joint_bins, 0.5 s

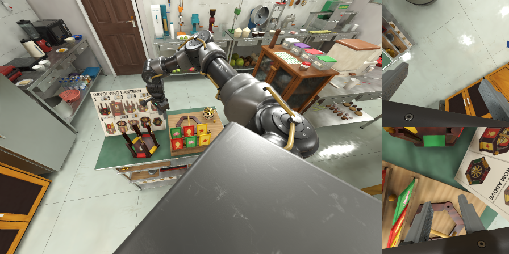R joints 96 36 -121 78 -64 10 -131, 588 -362 178, 0 1 -100, 100 -9 0, 40. L joints -30 140 37 99 -77 40 134, 483 410 498, 0 0 -100, 0 100 0, 110. Torso joints 913. Base. Head -49 51. Camera 99 -57 743, 41 -48 -78, -76 -65 0

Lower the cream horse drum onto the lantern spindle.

129 171 118 124 134 127 99 92 128 128 128 128 128 128 128 255 128 128 128 128 128 128
